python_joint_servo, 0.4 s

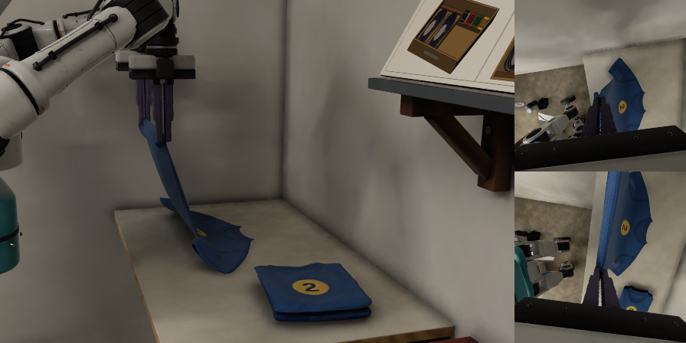R joints 121 -10 -104 57 -54 92 -14, 460 89 278, 0 -1 -100, 98 -22 0, 6. L joints 116 48 -100 70 103 -105 99, 525 372 277, -1 0 -100, 98 -22 0, 4. Torso joints 338. Base. Camera -38 -1137 489, 50 84 -21, 86 -51 2
right.servo_j([2.115, -0.170, -1.816, 0.990, -0.945, 1.612, -0.245])
right.gripper.move(0.006)
left.servo_j([2.022, 0.845, -1.745, 1.214, 1.800, -1.833, 1.721])
left.gripper.move(0.004)
torso.move(0.338)
base.move(0.000, 0.000, 0.000)

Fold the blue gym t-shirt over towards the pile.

right.servo_j([2.157, -0.165, -1.788, 0.960, -0.925, 1.671, -0.258])
right.gripper.move(0.007)
left.servo_j([2.087, 0.812, -1.764, 1.189, 1.826, -1.877, 1.727])
left.gripper.move(0.000)
base.move(0.000, 0.000, 0.001)
